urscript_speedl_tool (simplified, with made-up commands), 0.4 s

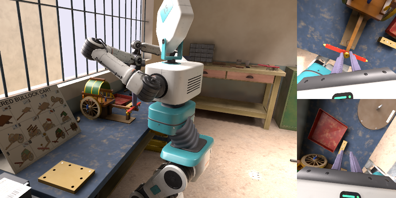R -80 346 1464, -1 100 0, 100 1 -8, 26. L -69 413 1196, 0 100 -1, -17 0 98, 24. Base. Camera 1334, 1 31 95, 100 -4 0

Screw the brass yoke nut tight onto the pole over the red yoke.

right: speedl(in_tool([0.000, 0.000, 0.000, 0.00, 0.00, 0.00]), a=5)
right: rq_move(203)
left: speedl(in_tool([0.000, 0.000, 0.000, 0.00, 0.00, -0.57]), a=5)
left: rq_move(255)
set_base([0.000, 0.000, 0.000])
